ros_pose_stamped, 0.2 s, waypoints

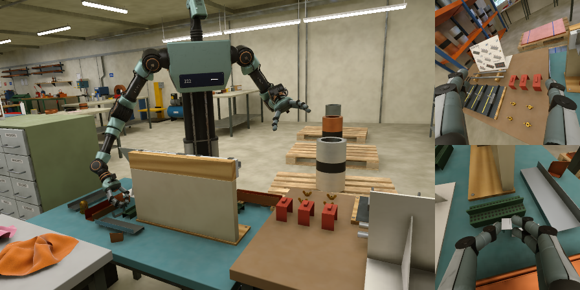R 257 -448 49, 60 48 -64, 63 -78 0, 14, tips 0 -17 146, 12 14 148, -12 14 148. L 536 287 427, 91 -14 -39, -34 -78 -52, 126, tips 0 75 145, 12 -74 147, -12 -74 147. Base. Camera 1632 -235 614, -96 18 -23, 20 98 -6
right_pose: {position: {x: 0.2572, y: -0.4478, z: 0.0486}, orientation: {x: -0.855, y: -0.301, z: -0.398, w: 0.141}}
right_gripper: {position: 0.0138}
right_thumb: {thumb_x: 0.0000, thumb_y: -0.0167, thumb_z: 0.1465}
right_index: {index_x: 0.0115, index_y: 0.0142, index_z: 0.1476}
right_middle: {middle_x: -0.0115, middle_y: 0.0141, middle_z: 0.1476}
left_pose: {position: {x: 0.5355, y: 0.2866, z: 0.4266}, orientation: {x: -0.776, y: 0.305, z: -0.539, w: 0.121}}
left_gripper: {position: 0.1261}
left_thumb: {thumb_x: 0.0000, thumb_y: 0.0751, thumb_z: 0.1455}
left_index: {index_x: 0.0115, index_y: -0.0741, index_z: 0.1465}
left_middle: {middle_x: -0.0115, middle_y: -0.0741, middle_z: 0.1465}
base: {forward: 0.0000, left: 0.0000, turn_left: 0.000}

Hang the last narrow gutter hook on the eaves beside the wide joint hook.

right_pose: {position: {x: 0.2567, y: -0.4476, z: 0.0492}, orientation: {x: -0.855, y: -0.301, z: -0.398, w: 0.141}}
right_gripper: {position: 0.0000}
right_thumb: {thumb_x: 0.0000, thumb_y: -0.0087, thumb_z: 0.1425}
right_index: {index_x: 0.0115, index_y: 0.0082, index_z: 0.1445}
right_middle: {middle_x: -0.0115, middle_y: 0.0081, middle_z: 0.1446}
left_pose: {position: {x: 0.5357, y: 0.2862, z: 0.4266}, orientation: {x: -0.775, y: 0.305, z: -0.539, w: 0.122}}
base: {forward: 0.0000, left: -0.0007, turn_left: 0.000}
